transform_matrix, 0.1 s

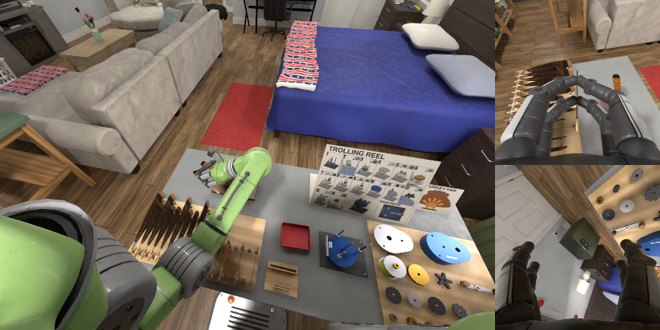R 180 -760 276, 11 -63 -77, 63 64 -44, 126, tips 18 -74 147, 18 74 147, -18 74 147, -18 -74 147. L 460 254 247, 9 79 -61, 98 -17 -8, 0, tips 19 4 145, 18 -7 145, -18 -6 145, -18 5 145. Base. Head 12 52. Camera 105 13 814, 60 13 -79, 21 -98 0
right matrix: -0.767 0.632 0.113 0.180 0.435 0.641 -0.632 -0.760 -0.472 -0.436 -0.766 0.276; gripper: 0.126; thumb: 0.018 -0.074 0.147; index: 0.018 0.074 0.147; middle: -0.018 0.074 0.147; ring: -0.018 -0.074 0.147
left matrix: 0.168 0.982 0.089 0.460 0.587 -0.172 0.791 0.254 0.792 -0.081 -0.605 0.247; gripper: 0.000; thumb: 0.019 0.004 0.145; index: 0.018 -0.007 0.145; middle: -0.018 -0.006 0.145; ring: -0.018 0.005 0.145
base: 0.000 0.000 0.000
head: 0.208 0.906

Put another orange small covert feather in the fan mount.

right matrix: -0.766 0.632 0.113 0.180 0.435 0.641 -0.632 -0.760 -0.472 -0.435 -0.766 0.276
left matrix: 0.077 0.996 0.046 0.477 0.556 -0.082 0.827 0.269 0.828 -0.038 -0.560 0.252; thumb: 0.019 -0.026 0.123; index: 0.018 0.036 0.109; middle: -0.018 0.038 0.109; ring: -0.018 -0.037 0.110
head: 0.207 0.906
